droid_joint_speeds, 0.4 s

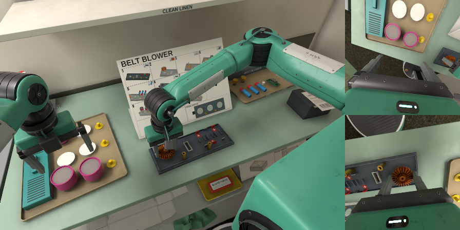R joints 92 2 -98 97 -89 82 -77, 464 122 45, 0 0 -100, 14 99 0, 56. L joints 111 72 -99 114 101 -98 43, 491 390 187, 0 0 -100, 0 -100 0, 110. Torso joints 556. Base. Camera 96 294 610, 62 -35 -70, -52 -85 -4

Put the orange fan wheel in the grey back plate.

[0.00, -0.01, -0.05, -0.01, 0.00, -0.05, 0.00, 0.51, 0.01, 0.00, 0.00, 0.00, 0.01, -0.01, 0.00, 0.00, -0.004, 0.000, 0.000, 0.000]
